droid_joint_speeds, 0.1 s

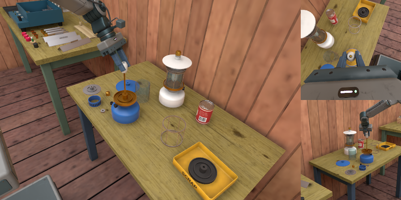R joints -1 31 14 93 -48 59 -76, 637 -1 263, 23 -49 -84, -90 -43 1, 27. Torso joints 405. Base. Camera 257 -586 661, 52 58 -63, 77 -64 5

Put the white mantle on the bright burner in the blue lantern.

[0.00, 0.02, -0.01, 0.03, -0.02, -0.04, 0.04, 0.77, 0.000, 0.000, 0.000, 0.00]
